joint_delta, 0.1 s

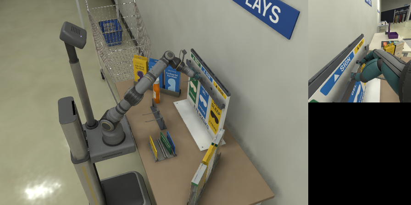R joints 38 36 84 73 83 -85 -37, 617 -10 407, 82 1 -58, 0 -100 -2, 15, tips 13 19 104, 13 56 106, 6 38 53. Torso joints 577. Base. Camera 10 -1111 1344, 21 70 -68, 95 -30 -3

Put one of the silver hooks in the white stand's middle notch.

R442523468438492478460485t501507499i501493498m500500500 B500500500
